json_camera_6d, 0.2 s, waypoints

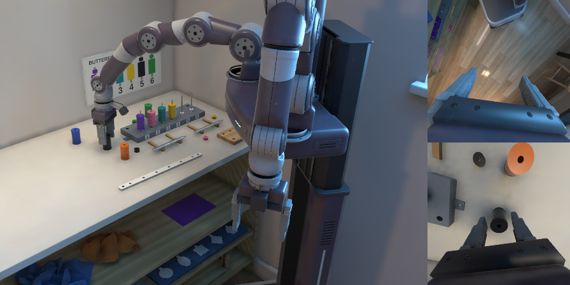R -403 -19 1781, -4 88 48, -26 45 -85, 53. L 101 189 1044, -3 87 49, 95 18 -26, 94. Base. Camera 1704, 4 -88 -48
{"right": {"position": [-0.403, -0.019, 1.781], "rotation": [0.964, 0.162, -0.213, -0.264, 0.454, -0.851], "gripper": 0.053}, "left": {"position": [0.101, 0.189, 1.044], "rotation": [0.315, -0.457, 0.832, 0.949, 0.182, -0.259], "gripper": 0.094}, "base": [0.000, 0.000, 0.000]}

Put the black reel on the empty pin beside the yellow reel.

{"right": {"position": [-0.403, -0.018, 1.781], "rotation": [0.964, 0.160, -0.214, -0.264, 0.454, -0.851], "gripper": 0.026}, "left": {"position": [0.101, 0.189, 1.044], "rotation": [0.315, -0.458, 0.831, 0.949, 0.182, -0.259], "gripper": 0.094}, "base": [0.000, 0.000, 0.000]}
